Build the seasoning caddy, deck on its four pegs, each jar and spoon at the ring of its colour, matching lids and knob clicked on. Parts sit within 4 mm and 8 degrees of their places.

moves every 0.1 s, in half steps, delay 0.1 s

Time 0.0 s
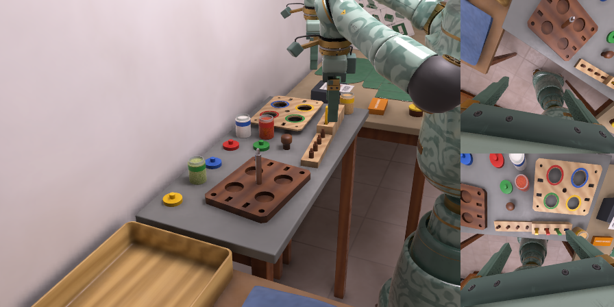C527 R555612606500600500517500599110e600563662 L549606504499600500517500599110e578569440

hold
B500501496
B501502486
B501504473
R501500502 B502507460
L501498502 B503509447
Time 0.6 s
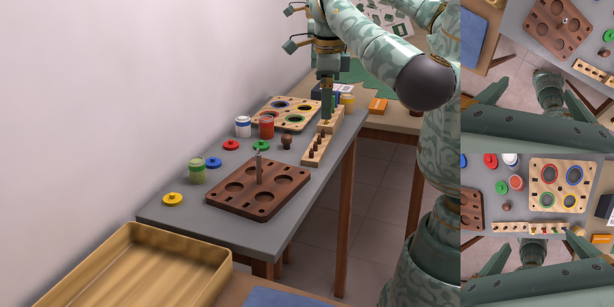C527 R559612612500600500524500597110e608563665 L545606510500600500524500597110e570569445

B503510438
B503511431
B504513426
L502500499 B504513424
B504512424
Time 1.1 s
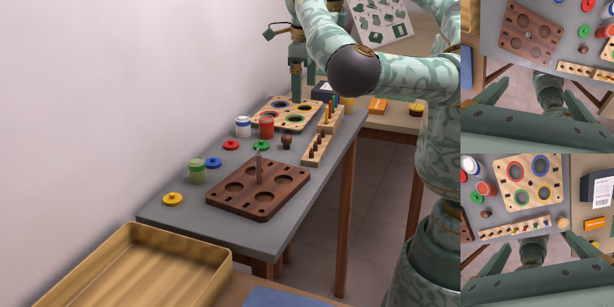C527 R575612630500600500548500588110e636563669 L536606536500600501548500588110e543569466

B504512428
B503511434
B503509443
B502507454
B502506466
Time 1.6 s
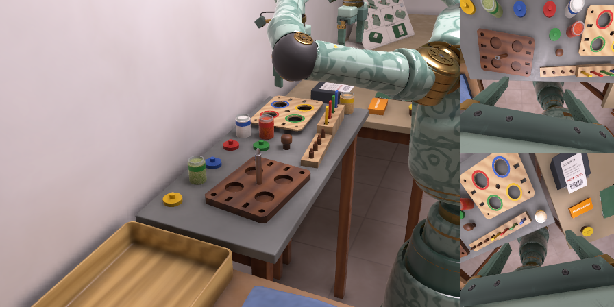C527 R594612643500600500567500574110e661563667 L534606559500600500567500574110e524569490

B501504479
hold
hold
hold
hold
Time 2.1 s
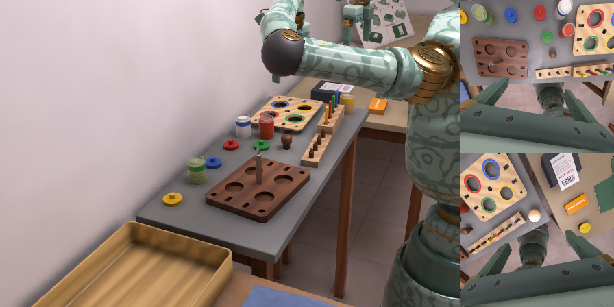C527 R597612644500600500569500572110e665563666 L534606563500600501570500572110e522569494

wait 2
R501498497
R500500493497502502500
R499500488492504503500e506500501
R499498484489506502500e504496499
R498496479486510505500e507496500
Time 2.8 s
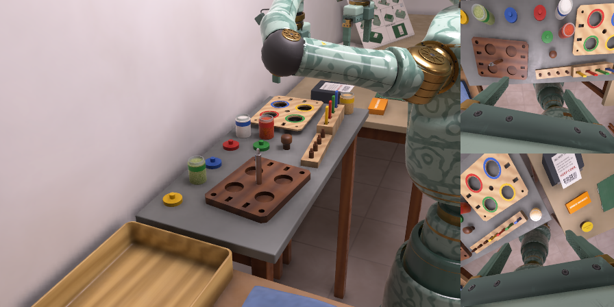C527 R596612643499600496571504570110e666563666 L534606563500600501570500572110e522569494

R496496473482512505500e510496500
R496496466477514506500e511500502
R493492461474518508500e514500503
R492486457471522507500e513498501
R491480451466526506500e516498502
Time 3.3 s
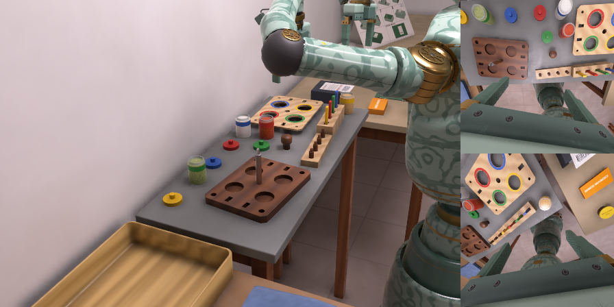C527 R595611634491597478579520558110e669562666 L534606563500600501570500572110e522569494

R487476449460530505500e521498503
R483468446455534504500e520496501
R480458446452538504500e521500503
R477448448445544501500e524502503
R473438453441548499500e526500502
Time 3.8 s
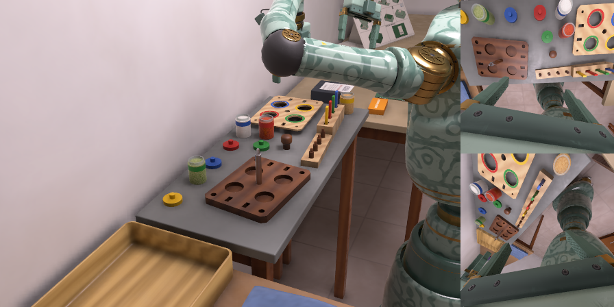C527 R590602620475581447590539518110e674561667 L534606563500600501569500572110e522569494

R469430461436550495500e524498500
R462420473431554491500e527498501
R458412488426558487500e527500501
R456408506419560485500e530502501
R454410524414562481500e530504501
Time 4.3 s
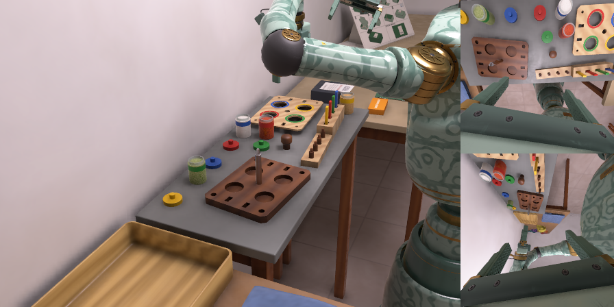C527 R580582613447543427585522451110e681561666 L534606563500600501569500572110e522569494

R454416546411564476500e530506501
R456424566409564473500e532504500
R462438586405564470500e532506500
R468454606400566471500e533506499
R478474624399568469500
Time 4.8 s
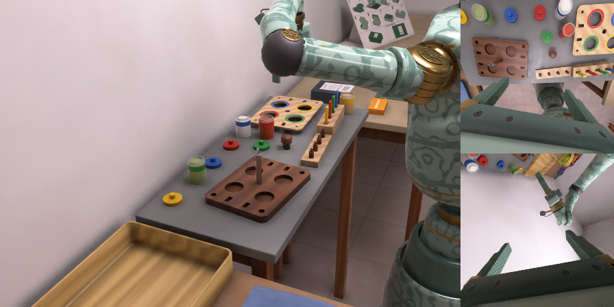C527 R568563630413505450540448425110e688561666 L534606563500600501570500572110e522570494

R490496635398570468500
R506520636398570468500
R521546631399570469500
R539568618401568468500e529514500
R556586600403568467500e528512498
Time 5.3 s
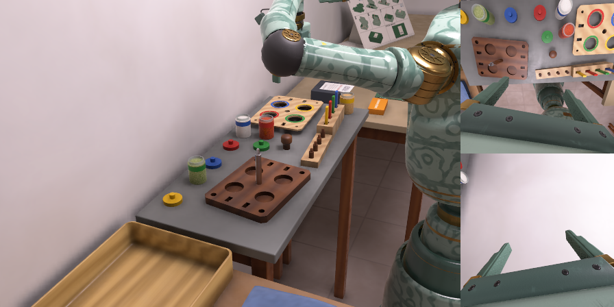C527 R570568665401512507488401496110e697563665 L534606563500600501569500572110e522569494

R571596580407566467500e528508495
R587602567411568466500e530508494
R600600558419568466500e530510494
R610590548430568468500e533514495
R617580537437566468500e532512493
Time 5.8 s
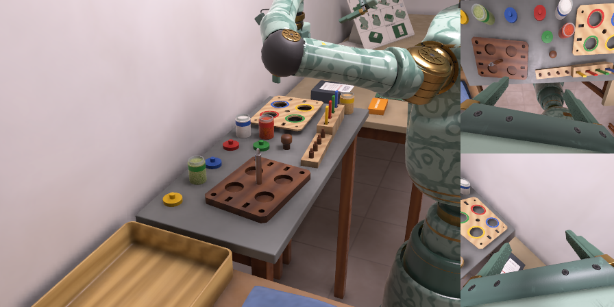C527 R592593684425557534488438577110e706566664 L534606563500600501569500572110e522569494

R617574519443562469500e532516493
R613566506448558470500e529514493
R608556495453552469500e527516494
R601544485458546470500e523516494
R593536480464540472500
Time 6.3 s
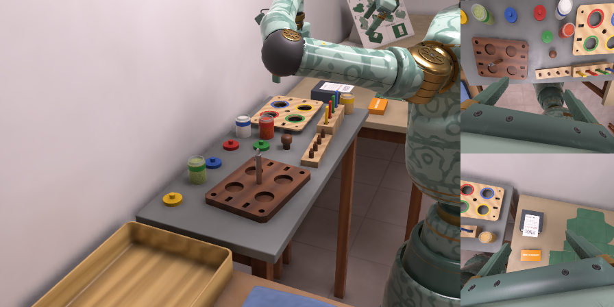C527 R621611686462588528525481595110e714571662 L534606563500600501569500572110e522569494

R585528479469536473500
R576522477473530475500
R567518478478524479500
R558512482480520482500e512514497
R549508483484518484500e511516498
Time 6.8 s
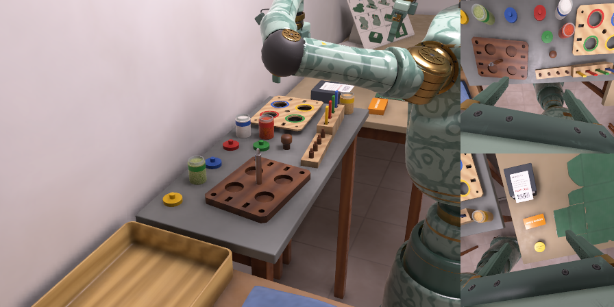C527 R641618680487599510549497587110e719575660 L534606563500600501569500572110e522569494

R541506486487514485500
R534504489489510488500
R526502492493508490500
R517502493495506493500
R509500496
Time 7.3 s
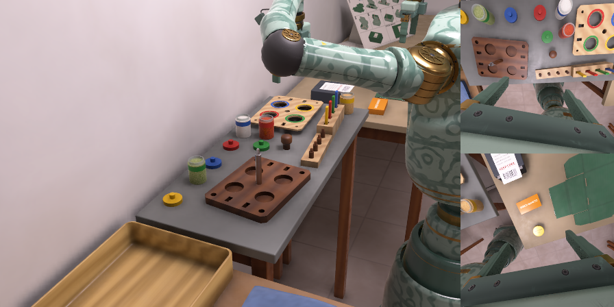C527 R651619677499600501558500582110e720577660 L534606563500600501569500572110e522569494

R505500497499500498500
R502500499499500498500
R500498500
hold
hold
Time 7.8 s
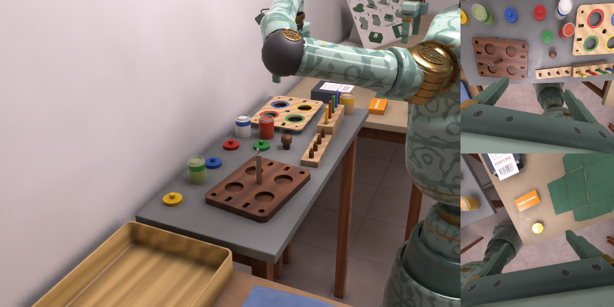C527 R651619676500600500558500581110e720577660 L534606563500600501570500572110e522569494

hold
hold
R502498499
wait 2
L511518505500496500500
L522540514500492500460
L533562524500486500460
L539576529500482500460
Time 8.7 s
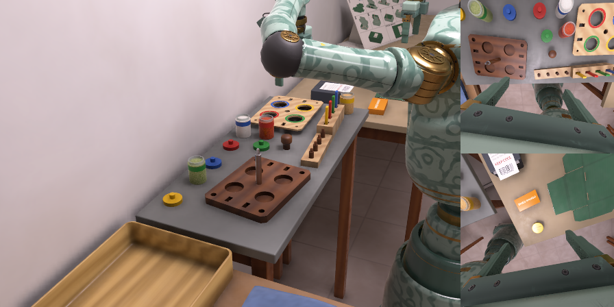C527 R652619676500600500558500581110e720577659 L537611565500600500566500575077e521572497

L542582530500482500460
L545584530500482500472
L545584530502480499500
L545586530503480501500
L545584530503482501500e498548550
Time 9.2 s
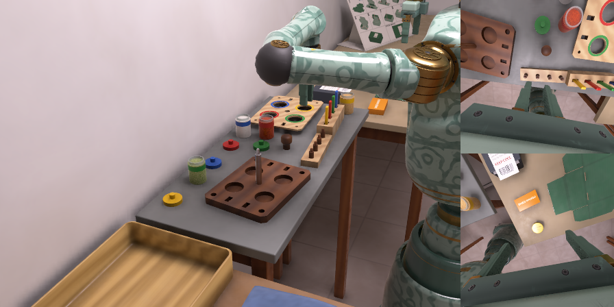C527 R652619676500600500558500581110e720577659 L548634574500600500552500585024e519581509

L542580530500482500500e499548549
L533564524500486500500
L523544516502490499500
L513522508
hold
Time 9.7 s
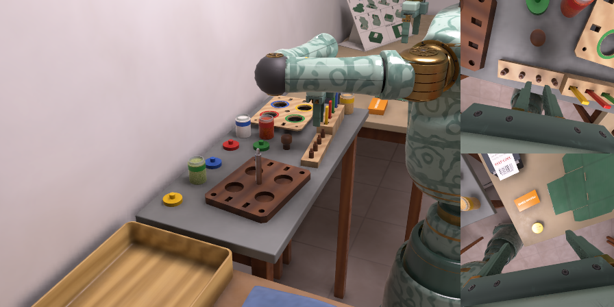C527 R652619676500600500558500581110e720576659 L557651580500600500541500591024e519590518

hold
hold
hold
L502520499
L502542499499500503500
L501554497
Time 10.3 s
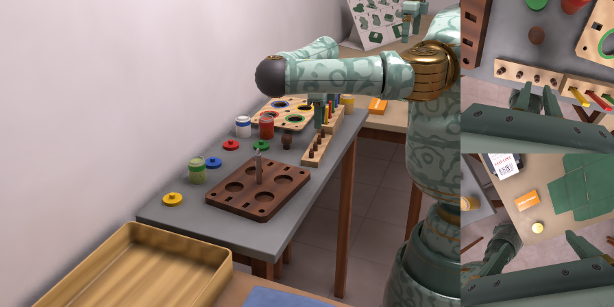C527 R652619676500600500558500581110e721576659 L557654580500600501541499591024e519593519

L502552499
L502540499
L500524500
L499512498
hold
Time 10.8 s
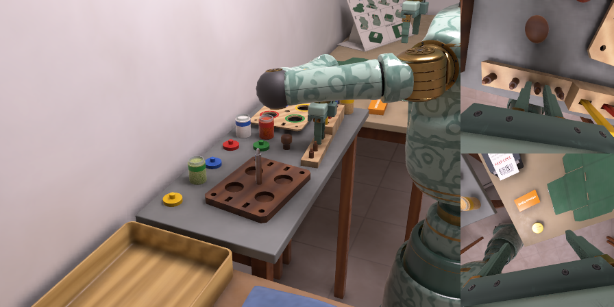C527 R652619676500600500558500581110e720576659 L557665580499600500541500591024e520599519

hold
L502498499500500500483
hold
hold
hold
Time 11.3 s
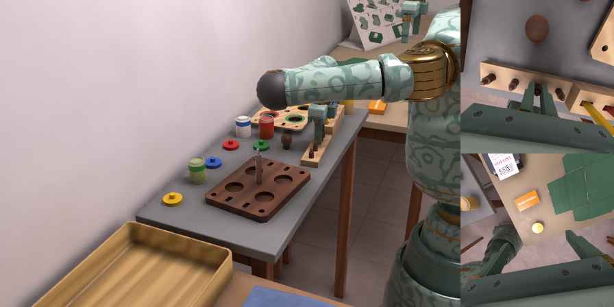C527 R652619676500600500558500581110e720576659 L557665580499600500541500591013e520599519

L500496500
L500476500
L499450498
L494426487
L484418470500502500500
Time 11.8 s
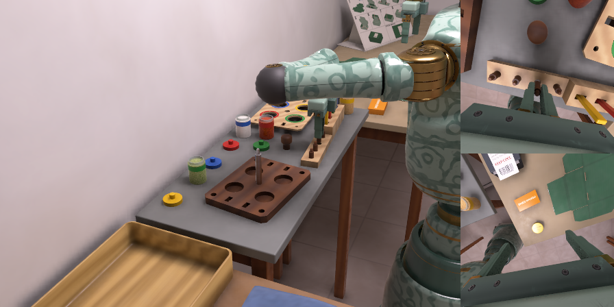C527 R652619676500600500558500581110e720576659 L556655579499600501541500591013e519592517

L469440444499504498500
L454468422499506498500e497492400
L446490411500506500500
L446504406498506501500
L447510405498506501500
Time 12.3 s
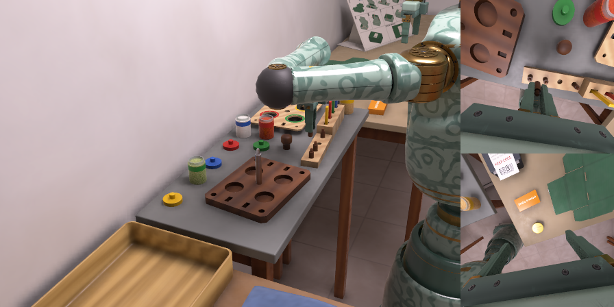C527 R651619676500600500558500581110e720577659 L545647560499600501545499589013e520589491

L447514405498506501500
L446514406498506501500
L446514406498506501500
L447512405497506499500
L446512406498506501500
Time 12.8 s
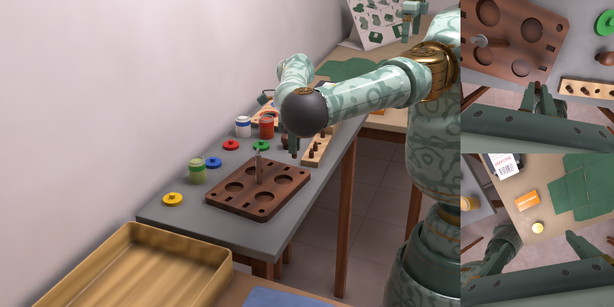C527 R652619676500600500558500581110e720577659 L531651535499600501550499586013e532591462

L447512408498508501500
L447512408498508501500
L448512410498506501500
L447512408498506501500
L448512410500506500500
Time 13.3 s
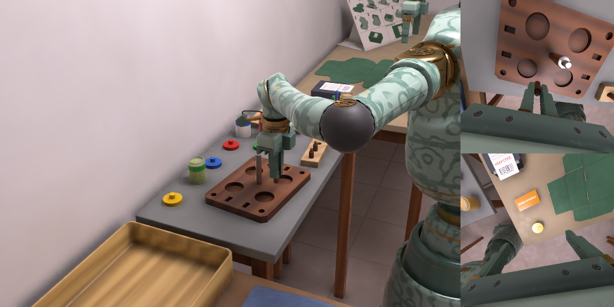C527 R652619676500600500558500581110e720577659 L516654511499600501556500583013e547589446

L451514414500506500500e539504471
L466520439
L481524465498502501500
L493516486498502501500
hold
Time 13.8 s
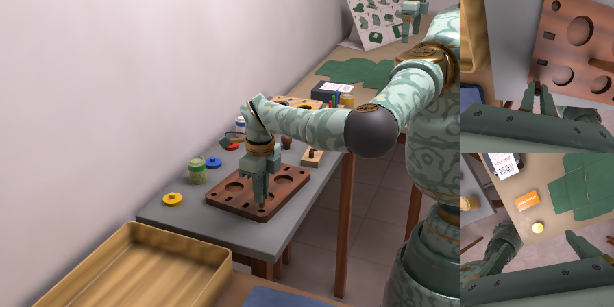C527 R652619676500600500558500581110e720577659 L508659497499600501558500581013e553590441

hold
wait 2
L500502500
L500508500
L500514500
L500516500
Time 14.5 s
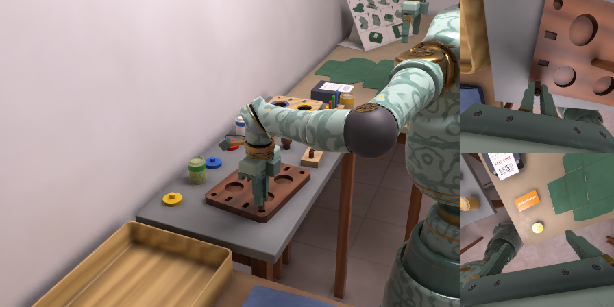C527 R652619676500600500558500581110e720577659 L508661497499600500558500581013e552590441

L500520500
L501520502
L500512500
hold
hold
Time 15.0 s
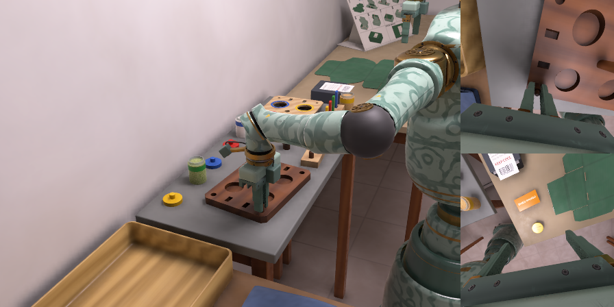C527 R652619676500600500558500581110e720577659 L508664497499600501558500581013e552590442

L502502499499500498511
hold
L500500500500500500500
L499498498
L502486499
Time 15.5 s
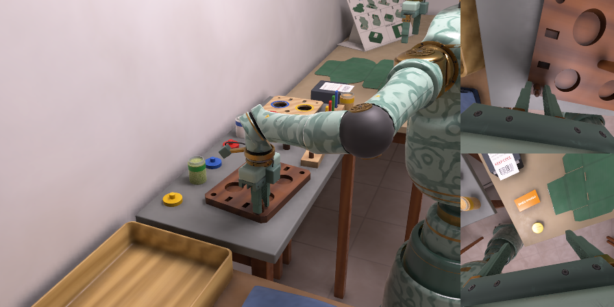C527 R652619676500600500558500581110e720577659 L508664497499600500559500581024e551590442

L502466499
L506440508
L512422521500498500500
L525426541500496500500e490502507
L541446564500494500500
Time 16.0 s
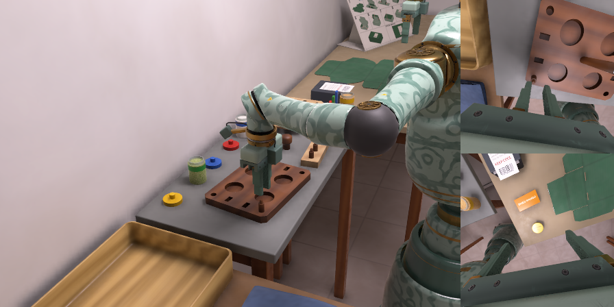C527 R652619676500600500558500581110e720577659 L511649501499600500557500582024e552589442

L550472580500492500500
L553496585499492498500
L554510587501492497500
L556514585502492499500
L557516587503492501500
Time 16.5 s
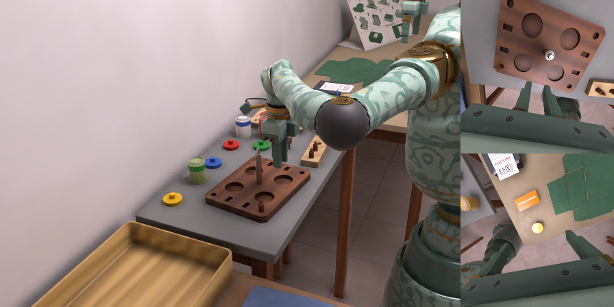C527 R652619676500600500558500581110e720576659 L525648523499600500551500586024e540590453

L554516587502492499500
L554516587502492499500
L554516587500492500500e443510594
L556516585502492499500
L553514585502492499500
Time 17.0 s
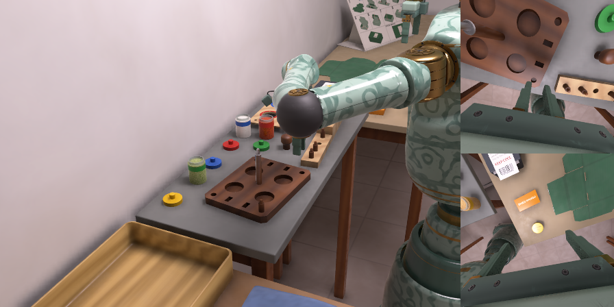C527 R652619676500600500558500581110e720576659 L540652547499600500545500590024e524593476

L548512574502492499500
L535510556
L523506533503496501500
L509502513
L504500502500500500500
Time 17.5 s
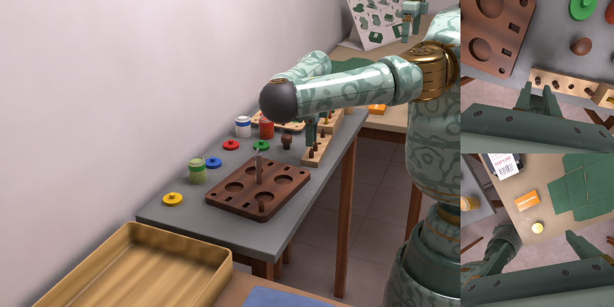C527 R652619676500600500558500581110e720576659 L548655559499600501540499592024e520595493

hold
hold
L499516498
L501532497
L502540499
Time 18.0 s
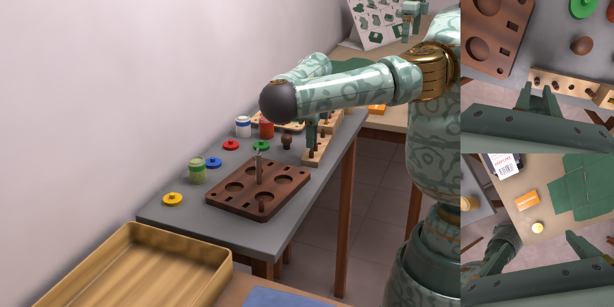C527 R652619676500600500558500581110e720577659 L548658559500600500541500591024e520597493

L500538500
L500528500
L500518500
L502508499
hold
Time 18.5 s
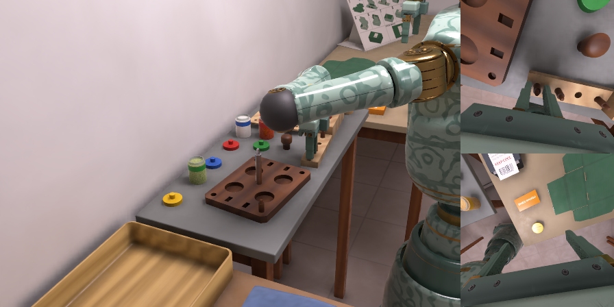C527 R652619676500600500558500581110e720577659 L548665559500600500541500591024e520600493

hold
L500498500500500500484
hold
hold
hold
L500496500
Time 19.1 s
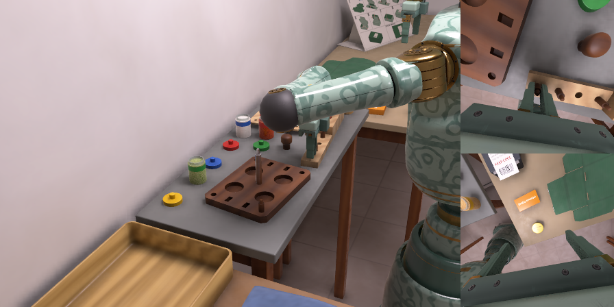C527 R652619676500600500558500581110e720577659 L548665559500600500541500591013e520600493

L500480500
L501458497
L498434494500502500500
L493424486500504500500
L482450459500512500500
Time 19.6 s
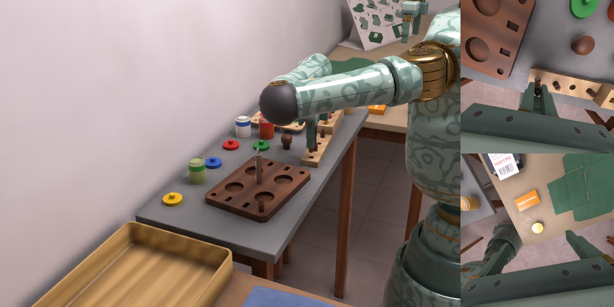C527 R652619676500600500558500581110e720577659 L547652558500600501542499591013e520593491

L469490434499518498500
L465524424499522498500
L469542429500520500500
L477540445498516501500
L484530462498510501500
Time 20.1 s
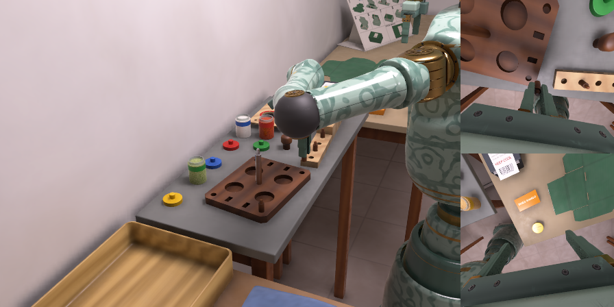C527 R652619676500600500558500581110e720577659 L540657541500600501557499582013e527594470

L490514482
L497504495
hold
hold
L502502499
L502506499501502502500
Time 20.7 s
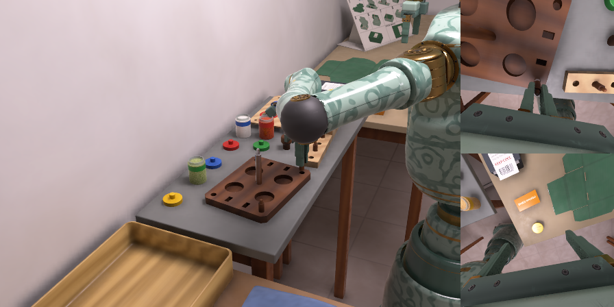C527 R652619676500600500558500581110e720577659 L538659539500600500558500581013e529595468

L502512499
L502516499
L502520499
L502520499
L500512500
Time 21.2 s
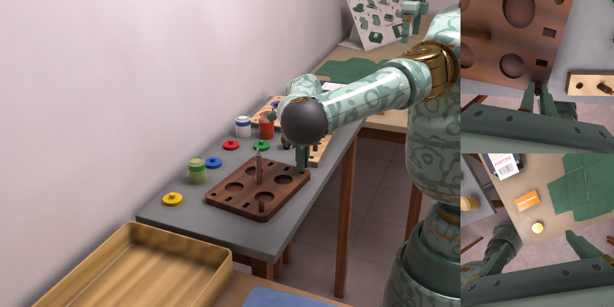C527 R652619676500600500558500581110e720577659 L539664539499600501559500581013e529596468

hold
hold
L500502500500500500511
hold
hold
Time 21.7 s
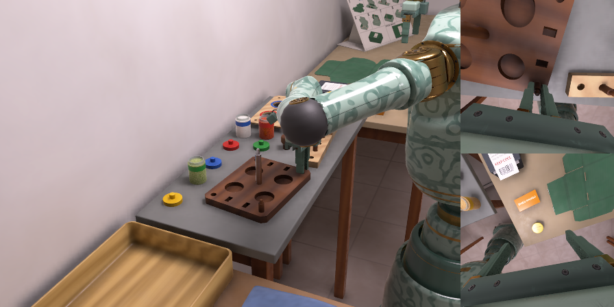C527 R652619676500600500558500581110e720577659 L539664539499600501559500581024e528596468

hold
L500486500
L500468500
L505446507500498500500
L508426516500496500500
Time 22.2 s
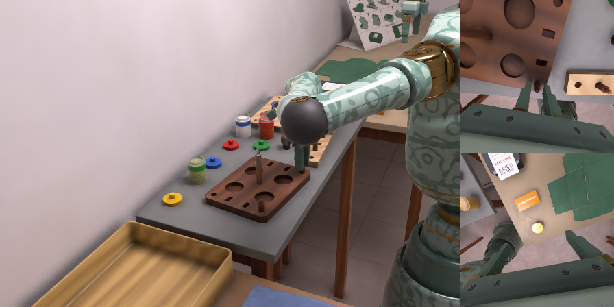C527 R652619676500600500558500581110e720577659 L539658539499600501559500581024e528595468

L515428536500494500500
L526446560499488498500
L535474576499486498500
L537500583500484500500
L539518582500484500500
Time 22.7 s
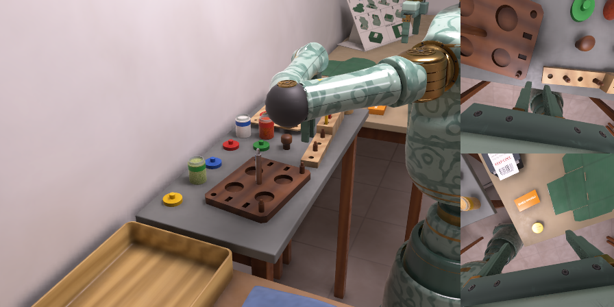C527 R652619676500600500558500581110e720576659 L546647555499600500550500587024e521592487

L538524581500484500500
L531526566502488499500
L518530541503492501500
L508524519
L503512505
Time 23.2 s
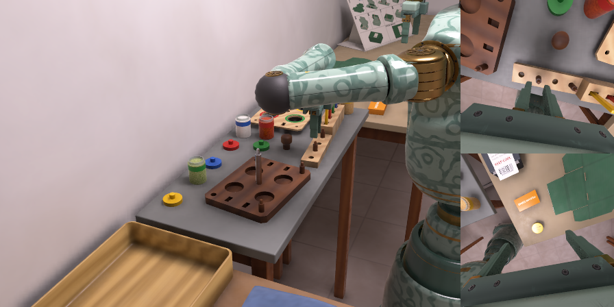C527 R652619676500600500558500581110e720577659 L552654569499600500541500591024e518596506

hold
hold
hold
L500516500499498498500
L500532500
L499540498
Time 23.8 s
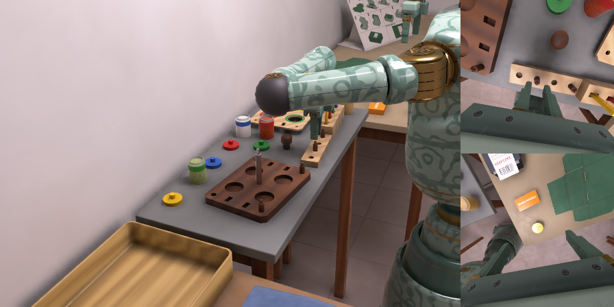C527 R652619676500600500558500581110e720577659 L553657570500600500540500591024e519598506

L501538497
L502528499
L500518500
L500508500
hold
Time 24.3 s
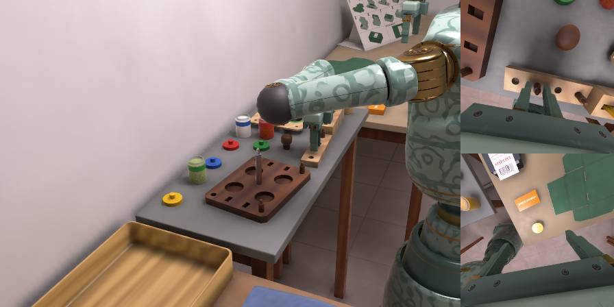C527 R652619676500600500558500581110e720577659 L552665570500600500540500591024e519602506

hold
L500498500500500500484
hold
hold
L502500499
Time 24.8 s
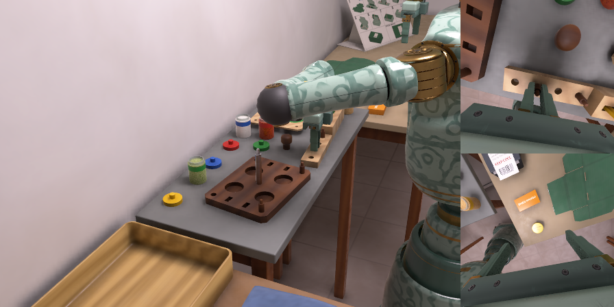C527 R652619676500600500558500581110e720577659 L552665570500600500540500591013e519602506

L502486499
L502462499
L488438496
L466426489500502500500
L441440477500504500500
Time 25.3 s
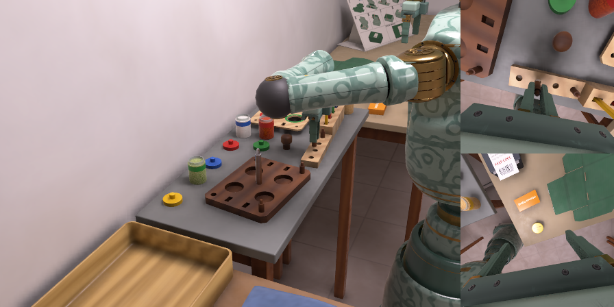C527 R652619676500600500558500581110e720577659 L549653569500600501541500591013e518595503

L416468465500506500500
L401492458500506500500
L400504452500506500500
L403508450498508501500
L405510446498508501500
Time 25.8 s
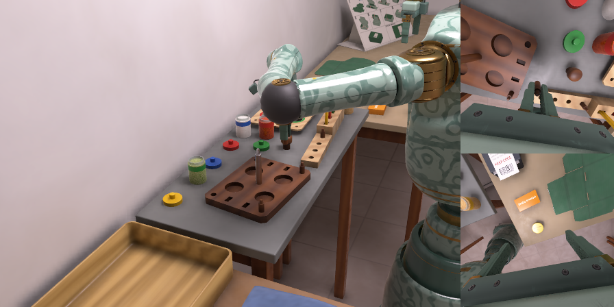C527 R652619676500600500558500581110e720577659 L525650558501600501547499588013e521594485

L407510442499506503500
L408510437499506503500
L412510432498508501500
L416510429500508500500
L419510427501506502500
